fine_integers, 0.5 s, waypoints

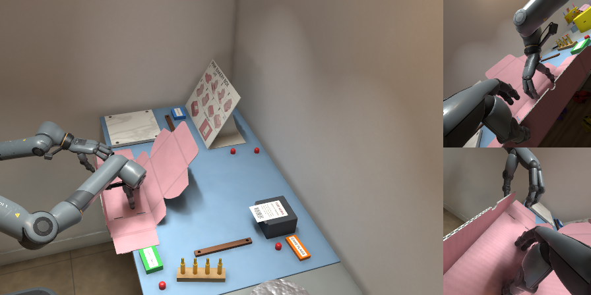R 580 3 878, 2 1 -100, 5 100 1, 78, tips 15 -1 124, 28 94 125, 6 94 124, -17 96 121. L 493 130 941, 40 -13 -90, -85 31 -43, 61, tips 17 -12 124, 27 -90 125, 6 -89 125, -16 -89 121. Base. Camera 467 -1267 2059, 27 75 -60, 95 -31 4
58038,347,87802,844,31216,105,7819,1533,-71,12372,2790,9425,12514,560,9369,12403,-1695,9554,12100,49295,13018,94067,-16285,23213,-5094,6138,1693,-1152,12418,2746,-8955,12493,560,-8926,12465,-1641,-8949,12092,0,0,0

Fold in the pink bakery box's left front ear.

57990,-13,86201,934,31337,-102,7763,1637,-90,12395,2790,9219,12501,560,9436,12495,-1702,9532,12102,46652,18477,90672,-17965,23857,-2608,5461,1698,-1296,12314,2697,-8238,12402,560,-8201,12448,-1605,-8151,12092,-10,0,3
